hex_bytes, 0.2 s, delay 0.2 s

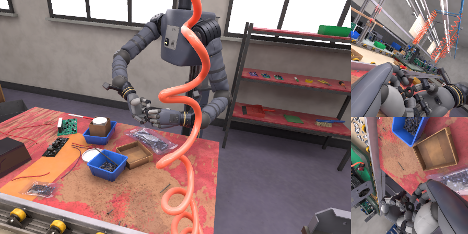R -70 367 751, 85 -17 -50, -1 94 -35, 9, tips 18 31 106, 17 65 107, 6 44 69, -10 41 61, -21 40 55. L -84 369 756, -85 17 50, 53 31 79, 18, tips 17 -24 108, 17 -69 108, 6 -44 69, -10 -41 61, -22 -40 55. Camera 1330, 4 45 89, 100 -8 0

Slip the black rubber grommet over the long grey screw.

7FD7FD7EE800800800EE98008008008008008008008008008008008008008008007FF7FF7E2800800800CB18008008008008008008008028138017FF80F800800800
